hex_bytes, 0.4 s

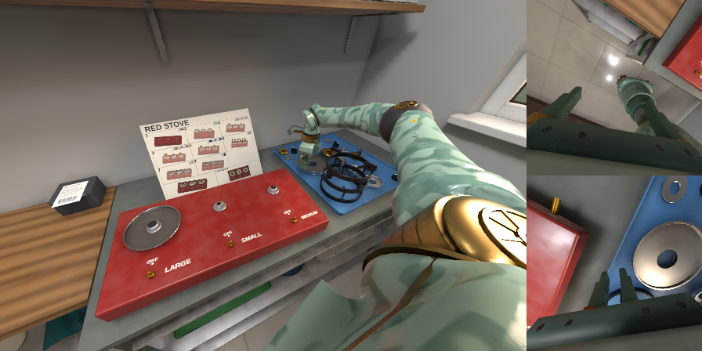R 178 450 607, -1 100 -1, 42 1 91, 19. L -460 239 -92, 0 100 0, 76 0 65, 110. Base. Head -41 40. Camera 533, 0 64 77, 100 0 0

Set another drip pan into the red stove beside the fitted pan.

7289AB88F7EF7F1839D32800800800800800800000800800800800800
